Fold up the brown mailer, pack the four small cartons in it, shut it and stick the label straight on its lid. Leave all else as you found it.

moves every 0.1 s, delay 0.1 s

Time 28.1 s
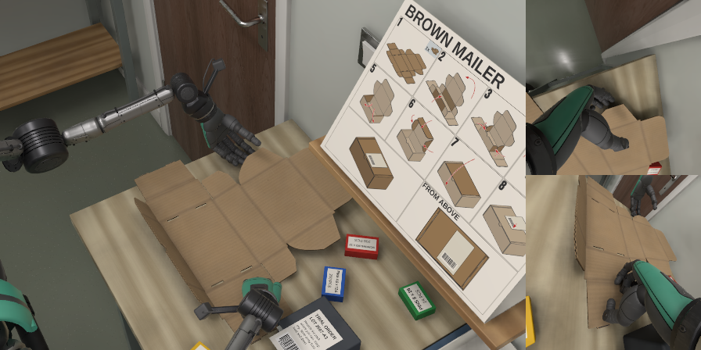C549 R494827440501600500498500600018t517524607i517569607m506544575r490540566l479539560e456764345 L494810543582538456517412456080t515501624i521406626m504405625r487405621l473406607e383780516

Ri498506504 L503496491502503492500
L498491492503508484500
L495488494503511479500
L497487493503513478500
Ri498507503 L499488494502513478500i500501500
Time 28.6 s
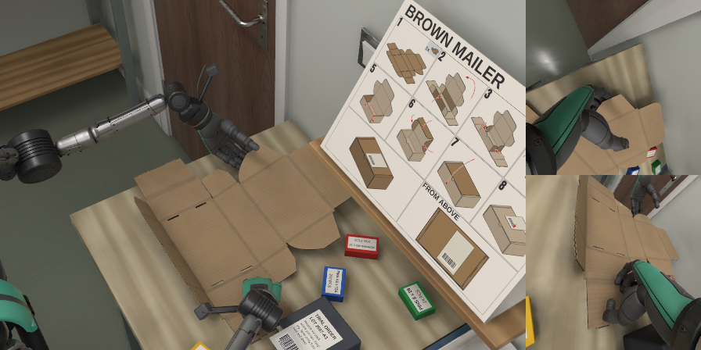C549 R494827441501600500497500600018t517523607i517569608m506544575r490540566l479539560e456764345 L494806539583524450496412452080t515501624i521405625m504405625r487405621l473406607e377787515

L500490495501513480500
Rt502498502i498508503 L501495497501508487500
hold
Rt502498503 L502500500
Ri498508504
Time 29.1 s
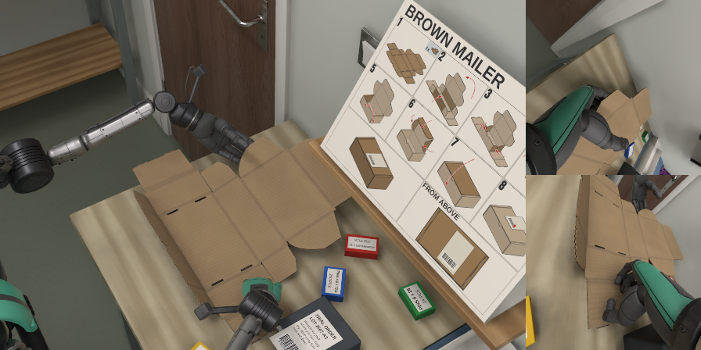C549 R494827440501600500497500600018t517524606i517569607m506544575r490540566l479539560e456764345 L493801536578504437465420452080t515501624i521406625m504405625r487405621l473406607e372792514

Ri498509504
L503499495502506498500
Rt502497503 L504494487506514494500
L501489484508521490500
L495486486507523488500
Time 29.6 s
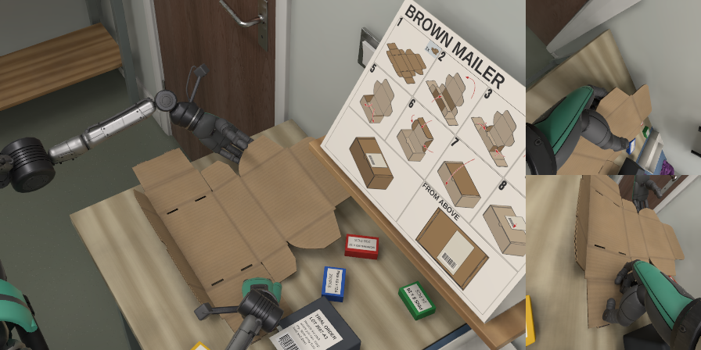C549 R494827440501600500497500600018t517524606i517570607m506544575r490540566l479539560e456764345 L493799532569503428455424453080t515501624i521406625m504405625r487405621l473406607e375790514

Ri498509504 L490485489506523487500
L487484489507522486500
L484484488509520485500
L481484487512519485500i500502500
L478486486514518485500
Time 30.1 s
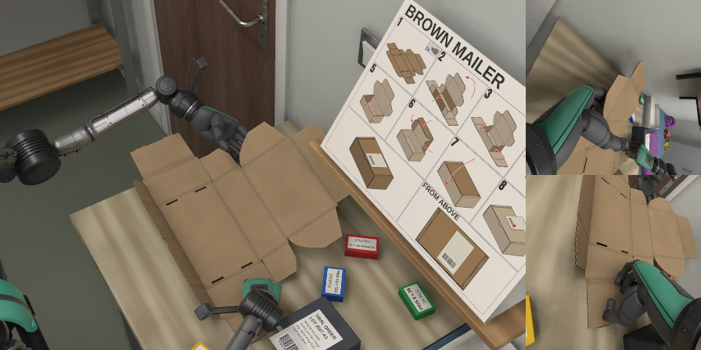C549 R494827440501600501497499600018t517524606i517570607m506544575r490540566l479539560e456764345 L486791526541501409426443466080t515501624i521405625m504405625r487405621l473406607e376787516

Rt502496503 L475488485515517485500
L471493482515517484500i500502501
Ri498510504 L468496481515517484500
L465499478516517485500i499505501
Rt500496503i498508504 L463499477517514487500i500505501e473515503
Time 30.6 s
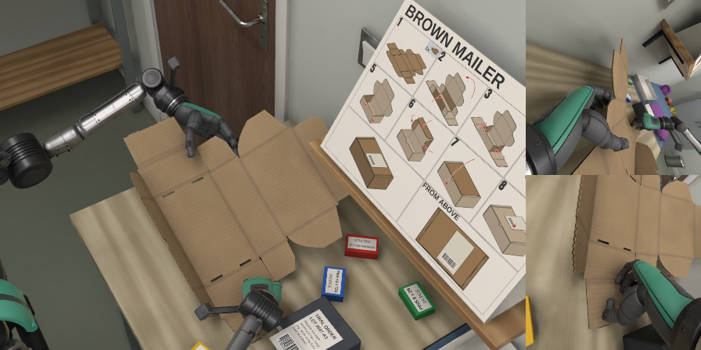C549 R495827441501600501498499600019t519524607i517573608m506544575r490540566l479539560e456764345 L469786516513522403404477482081t515501624i521404625m504405625r487405621l473406607e368793516

Rt499499501i499502502 L461503476519512491500
Rt499505499i501493499m500500498r500500498l500500498 L461510476521511495500
Rt500512496i502487496m500500497r500500497l501500497 L463518476522510498500
Rt502517494i503482493m500500497 L467524476521508502500t496501499i503504500
Rt502513497i502488496m500500497r500500497l501501497 L474532478520505504500t495501500
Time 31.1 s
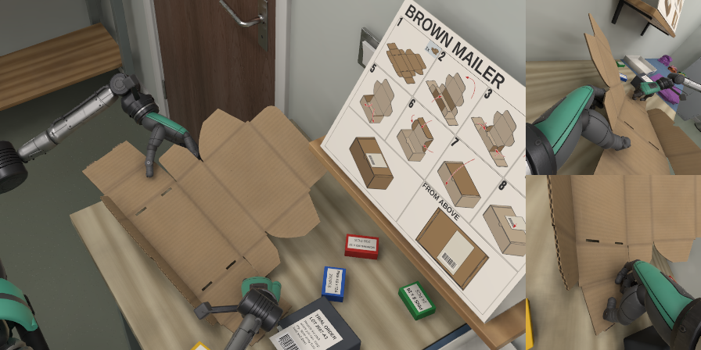C549 R494827441501600500497500600009t516531603i518565604m506544572r490540564l479539558e456765345 L448792505500554416401492494079t519501625i519407626m504405625r487405621l473406607e350799518

Rt501504500i500496500m500500497r500500497 L482538483519501504500t494500500
Rt500485505i498512506m500500502r500500502l500500502 L491533489513499502500i502499500
Rt500480506i497514506m500499504r500500502l500500502 L498518495506500501500t495497500
Rt501478506i497516506 L504499503499500500500t497496500i501498500
Rt501482504i497513505m500500502r500500502l500500502 L507484512494500498500t497496500
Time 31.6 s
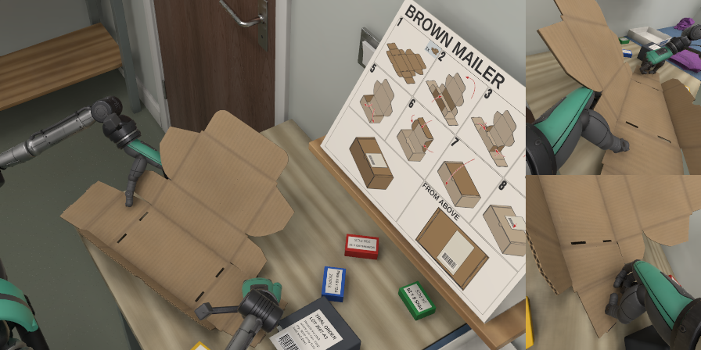C549 R494827441501600500497500600007t516531603i518563604m506543572r490540564l479539558e456765346 L441805500497571430401488493082t514504624i522408626m504405625r487405621l473406607e342801518

Rt502484504i498510504m500501501 L509472523488499496500t498496500i500498500
Ri499508503 L511466532483498495500t498497500i499498500
Ri499506503 L514469538482495496500i498499500
Rt502490501 L518479542484493498500t499499500
Ri499503503 L514489542487492500500
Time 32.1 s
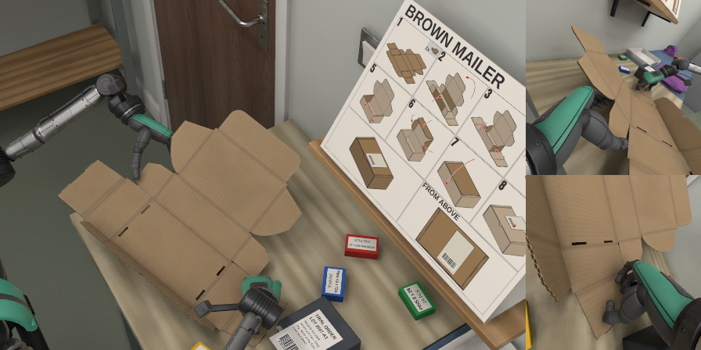C549 R494826441501600500497500600023t517521607i516574608m506544574r490540566l479539560e456764346 L444792512503554416401492492079t513499624i521406626m504405625r487405621l473406607e349798520

Rt502492500i499502502 L506495540490492501500t501500500
Rt502493500i499501502 L494498536494492501500t502501500
Rt502495500 L484500533498493500500t502502500
Ri500500502 L484501524
Rt503497499 L492501511
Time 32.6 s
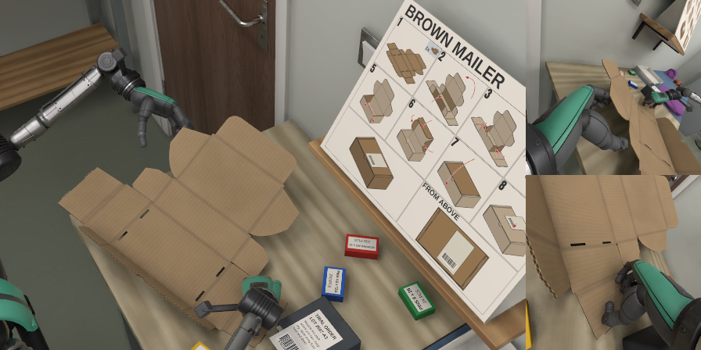C549 R494826441501600501497499600025t517518607i516574608m506544574r490540566l479539560e456764346 L445788531514540410402490480079t514500624i520406626m504405625r487405621l473406607e350795523

Ri500499502 Li501499499
hold
Ri500498502
Rt503497500 Li501500500
Ri500497502 L502500499
L502500498
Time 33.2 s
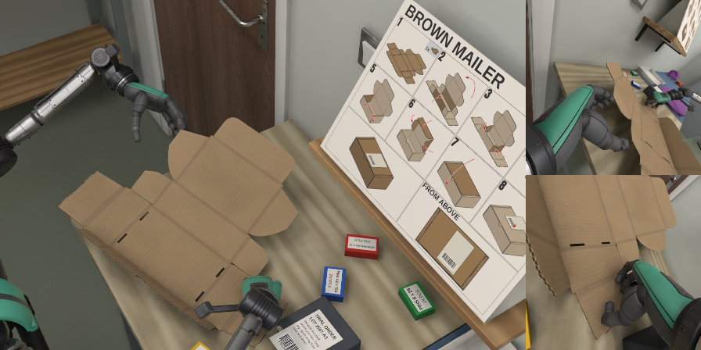C549 R494827441501600501497499600025t518518606i517573608m506544574r490540566l479539560e456764346 L442788534515541410403491479080t515501624i521405625m504405625r487405621l473406607e349795524

Ri500496502 Li500500501
hold
Ri500496502
Li500501500
R498509495 L497500498501499499500
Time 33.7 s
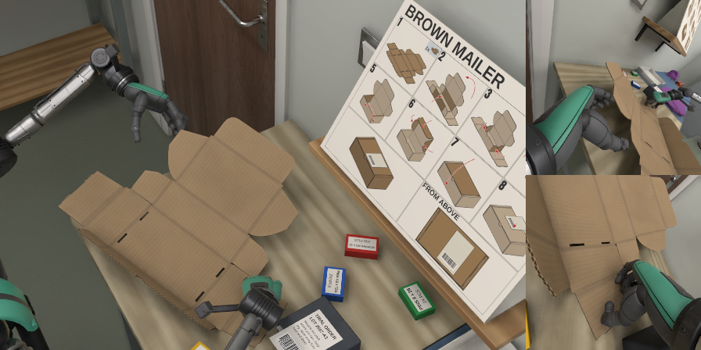C549 R494827442501600501497499600024t518518606i517571608m506544574r490540566l479539560e456764346 L442788534515541410403491479080t515501624i521405626m504405625r487405621l473406607e348795524

R497490496 L480500496505499496500
R494469500i500497502 L463501493508499492500
R489451513t499503500i500499500 L458501491510499490500
R482448524t497506500i500501499e508486509 L464503490510499490500
R477455534500499500500t497506500i500502498e511489518 L477506493511499490500
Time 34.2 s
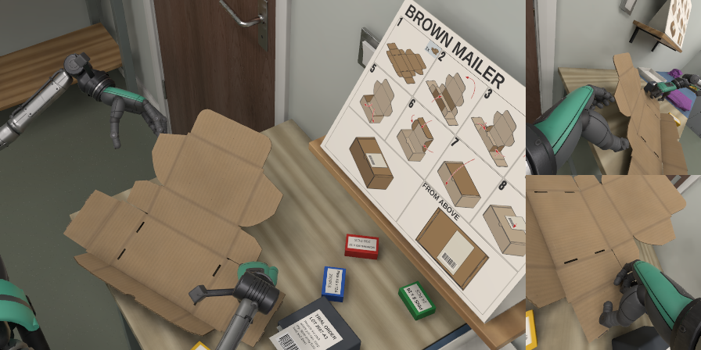C549 R491813444500600500498500600023t520518607i517569609m506544574r490540566l479539560e457761345 L429788531522549416403504477080t515501624i521406625m504405625r487405621l473406607e336800520

R474466541e512494524 L488508495511500490500
R473484545e512501532 L498512494510500490500
R473500547e511505535 L504517490510500490500
R475515545 L510522487510499489500
R480526538 L514527483511499489500
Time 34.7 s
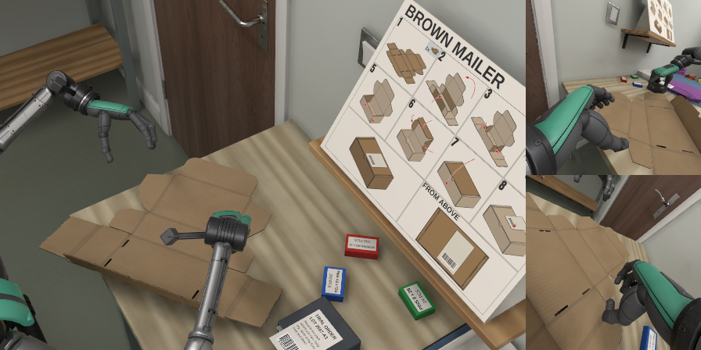C549 R477804468500600500497500600019t517523607i517571608m506544574r490540566l479539560e463760362 L427796527535560428406528478080t515501624i521406625m504405625r487405621l473406607e327807509

R489540523 L520530478511499489500
R496545508 L521530477510499491500
R500532499 L514519485506499494500
L505507494
R500501500
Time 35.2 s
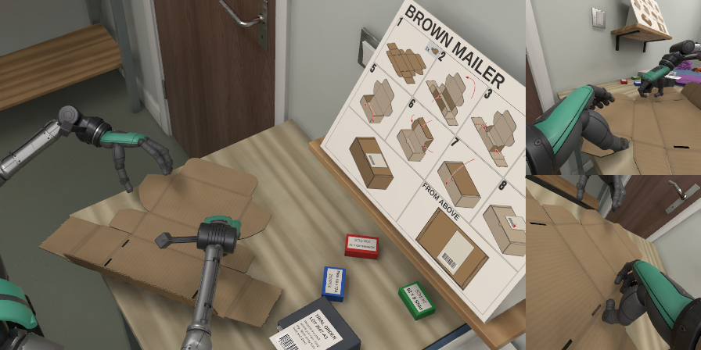C549 R474820474500600500497500600019t517523607i517571608m506544574r490540566l479539560e462767367 L435807519544564437411542482080t515501624i521406625m504405625r487405621l473406607e327811500

hold
hold
hold
L499500500
R500500499 L498500501
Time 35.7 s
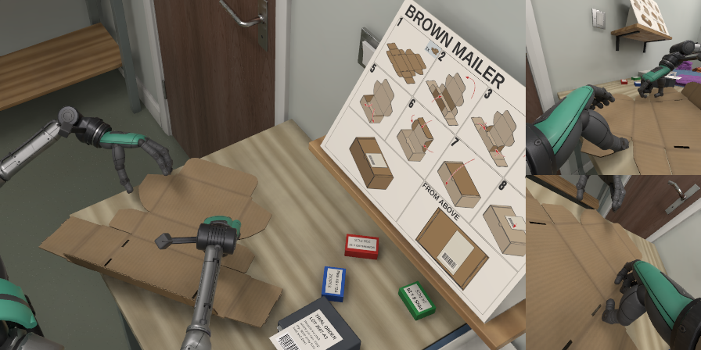C549 R474820474500600500497500600019t517523607i517571608m506544574r490540566l479539560e462767367 L435808519544564437411542482080t515501624i521406625m504405625r487405621l473406607e327811500

hold
hold
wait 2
Lt500502500i499498500m500508499r500502500
Lt500505500i497494500m501530489r500518497l501508502
Lt500509500i495491499m501544472r501545480l504534499
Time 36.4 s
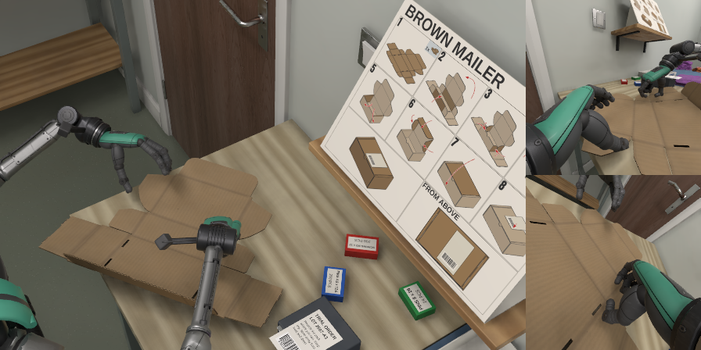C549 R474820473500600500497500600019t517523607i517571608m506544574r490540566l479539560e462767367 L434808520544564437411542482079t515502624i521404625m504410624r487406621l473406607e327811500

Lt500509499i495491498m502539456r502551456l507554476
Lt501506499i498495499m500520464r503534454l505544453
Li498497499m500507481r501511469l502519458
Li499500500m501503492r501501489l500502477
Lm501501495r500500497l500499492
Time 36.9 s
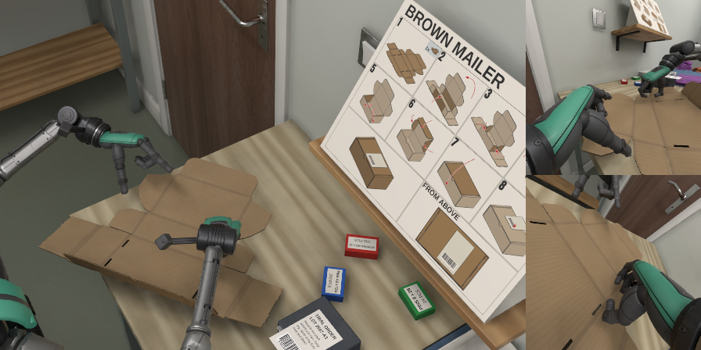C549 R474820473500600500497500600019t517523607i517571608m506544574r490540566l479539560e462767367 L434808520544564437411542482071t515512623i516395624m505456578r490460571l479462565e327811500

R500497499500501501500t499497500i500504500 L500498501498498501500t500497501i499503501r500500495l500499495
R500488497502503503500 L499492508492493506500t500492501i499509501e500500500
R500478495504505504500 L498486515486487510500t500495501i500506501
R498475493505506505500 L501483517483484512500t500485503i500514503m500500499r500499498l501500498
R497476492505506505500 L506485516483483512500t500498500i500502500m500501500r500499500l501500500
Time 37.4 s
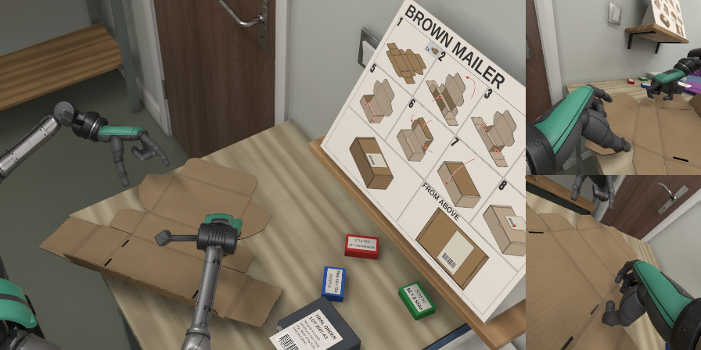C549 R474814472497600504502496600024t517520607i517574608m506544574r490540566l479539560e462766364 L434804523546559434411531466061t515505624i515403625m507456574r490460566l478461560e327811500

R496479491504506505500 L513487514483483512500t500495501i500506501
R496480490504506505500 L521489512483483511500t500481501i501520500m500500498r500500498l500500499
R494482488504505505500e497491481 L530490511483483511500t500502499i500497499m499500500r500501500l500500501
R493482486504505504500 L538491511482482512500t500499500i500500499r500501500l500500501
R491482484504505504500 L545491511482482513500t501485498i501514498m500500499r500500499l500500499
